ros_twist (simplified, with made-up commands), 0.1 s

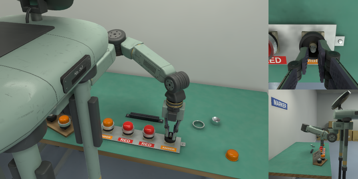R 359 -378 60, 0 0 -100, 0 -100 0, 16. Base. Camera -377 -400 716, 83 20 -52, 24 -97 1

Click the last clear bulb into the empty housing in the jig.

twist: {linear: {x: 0.000, y: 0.000, z: 0.050}, angular: {x: 0.00, y: 0.00, z: 0.00}}
gripper: {position: 0.023}
cmd_vel: {linear: {x: 0.000, y: 0.000}, angular: {z: 0.00}}
